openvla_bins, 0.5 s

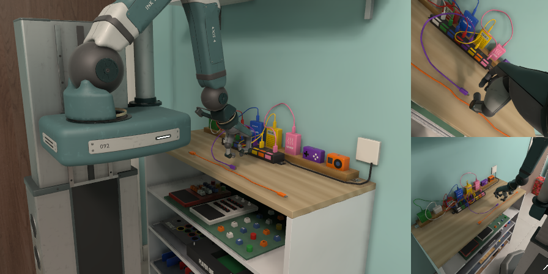R 102 68 1118, -4 95 30, 83 -13 54, 8, tips 18 30 106, 18 64 108, 7 44 75. Base. Camera 376, 1 -97 -24

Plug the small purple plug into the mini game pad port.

119 149 150 124 113 122 25 128 127 128 128 128 128 128 128 128 128 128 128
